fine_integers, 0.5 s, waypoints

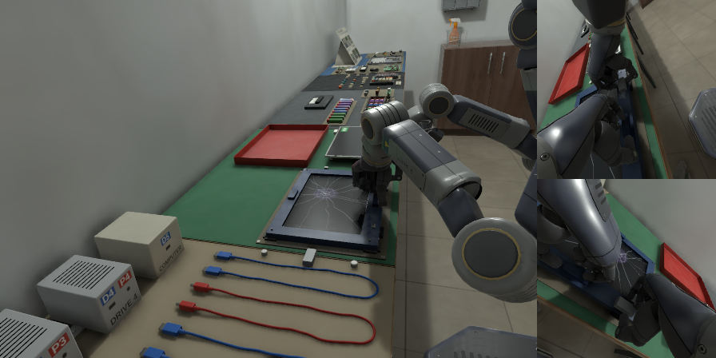R 397 -109 16, 0 0 -100, 100 0 0, 16, tips 17 25 106, 17 69 108, 7 44 74, -10 40 66, -21 39 60. L 395 8 23, -3 10 -99, -28 95 10, 18, tips 16 -24 107, 17 -71 108, 7 -43 74, -10 -40 66, -22 -39 59. Base. Camera 355 759 444, 34 -84 -42, -94 -33 -10
39721,-10913,1615,-22162,-22241,-30,1619,1706,2507,10610,1713,6864,10764,659,4389,7448,-968,4036,6585,-2108,3872,5980,39497,833,2268,4520,-30890,-1566,1843,1649,-2361,10664,1688,-7074,10756,663,-4335,7384,-982,-4043,6613,-2157,-3943,5935,0,0,0

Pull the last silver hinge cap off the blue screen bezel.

39739,-10928,1239,-22181,-22239,-44,1621,1681,2538,10666,1668,6797,10721,661,4392,7371,-971,4043,6585,-2082,3864,5984,39698,816,2323,3306,-31072,-1573,1816,1652,-2352,10666,1657,-7054,10772,665,-4335,7394,-984,-4047,6628,-2129,-3935,5873,-3,-2,0
